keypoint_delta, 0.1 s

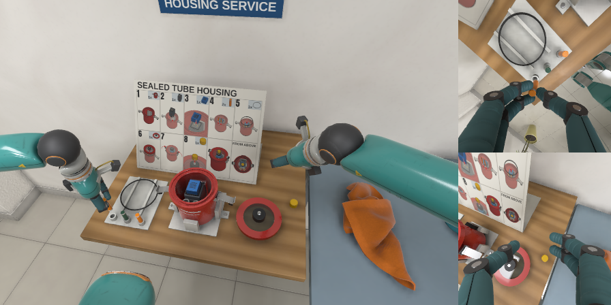R 141 510 437, -17 81 56, 96 0 28, 47, tips 0 -33 146, 12 32 146, -12 31 146. L -355 592 374, -5 99 10, 49 11 -86, 2, tips 0 10 145, 12 -10 147, -12 -6 147. Base. Camera 702, -2 74 68, 100 3 0

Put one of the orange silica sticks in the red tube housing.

R500500500496501499505501501t500500500i500500500m500500500 L539462499496499503498500494t500498499i500502499m500502500 B500500500
